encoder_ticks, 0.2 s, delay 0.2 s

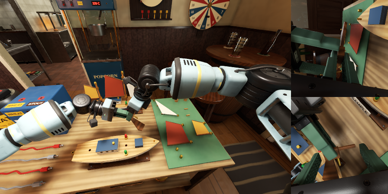R joints 121 22 -95 96 -90 66 15, 529 1 221, 18 32 -93, 86 -50 0, 78. L joints 92 36 -77 86 139 -52 5, 520 20 207, -15 -93 -33, 19 30 -93, 11. Torso joints 426. Base. Head -8 39. Camera 189 -11 585, 77 -10 -63, -13 -99 0
3420,2303,966,3144,1024,2797,2219,78,3096,2457,1170,3028,3627,1453,2108,11,426,0,0,2048,1961,2495

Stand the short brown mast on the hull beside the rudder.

3426,2395,973,3185,978,2772,2253,78,3105,2471,1172,3039,3616,1433,2097,8,426,0,0,2048,1961,2494
